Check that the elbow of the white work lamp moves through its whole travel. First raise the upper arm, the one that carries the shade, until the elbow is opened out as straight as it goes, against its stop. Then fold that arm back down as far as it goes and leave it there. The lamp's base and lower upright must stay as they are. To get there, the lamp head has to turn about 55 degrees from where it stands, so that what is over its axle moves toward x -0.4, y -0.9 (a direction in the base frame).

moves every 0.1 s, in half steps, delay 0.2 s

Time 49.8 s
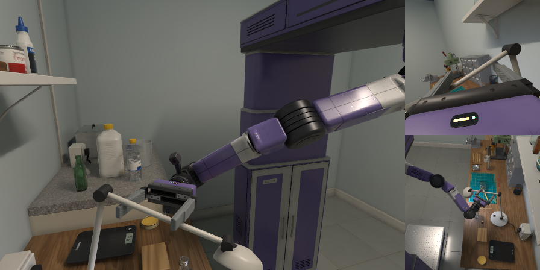C513 R470563350471492404404496529110e560525394

R519496544495498482500
R522498564492498480500
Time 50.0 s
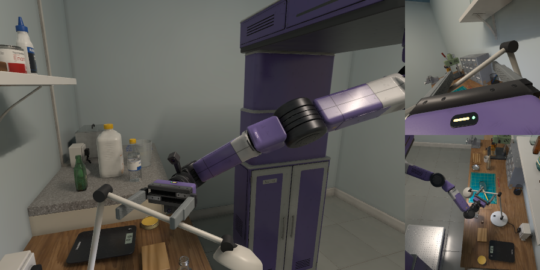C513 R470563350470494405405505530110e559522392

R526496575490498480500
R528492585494498486500
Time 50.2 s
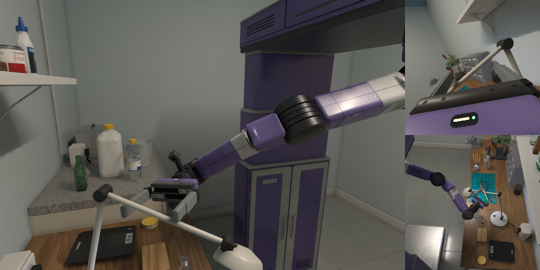C513 R471563355470494405405512529110e559521393

R529486583
R524484569
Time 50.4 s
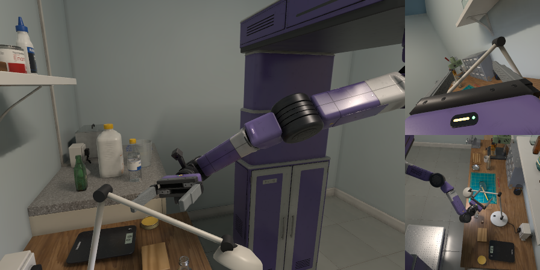C513 R474563363470493405406521528110e558520396

R520482552e496482527
R512486530
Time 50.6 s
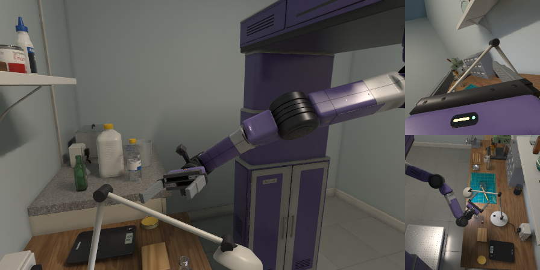C513 R477562373470493405407524528110e558519400

hold
hold
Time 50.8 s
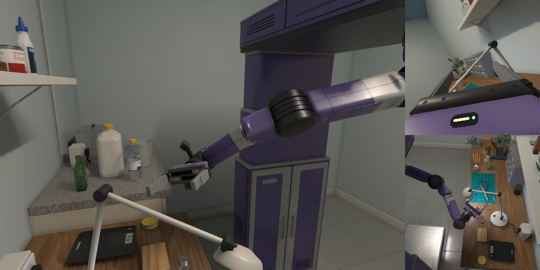C513 R479560379470493405407523528110e557517402

hold
hold
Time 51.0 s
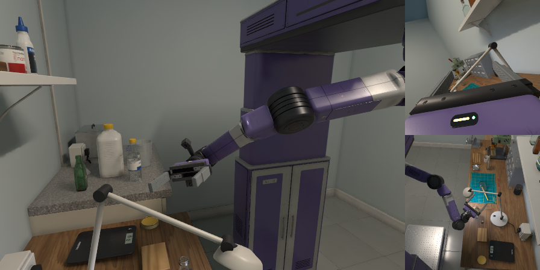C513 R479560380470493405407523527110e557517403

hold
hold
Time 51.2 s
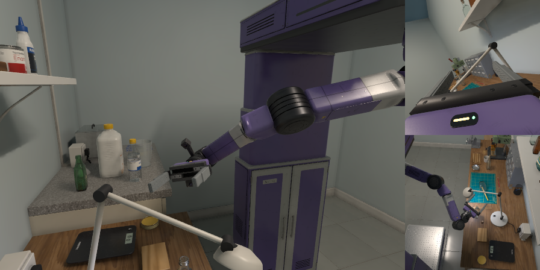C513 R479560380470493405407523527110e557517403

hold
hold
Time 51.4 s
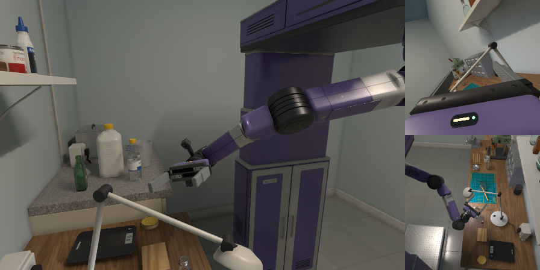C513 R479560380470493405407523527110e557517403

hold
hold
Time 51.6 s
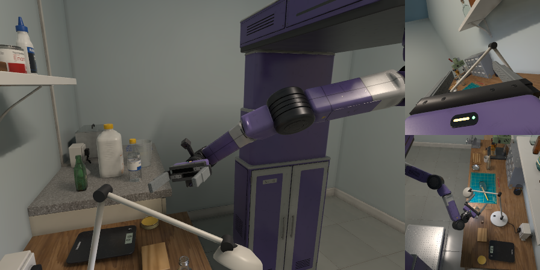C513 R479560380470493405407523527110e557517403

hold
hold
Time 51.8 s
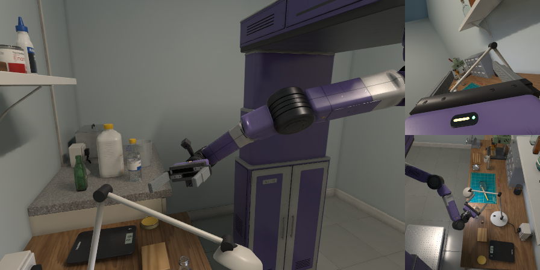C513 R479560380470493405407523527110e557517403

done
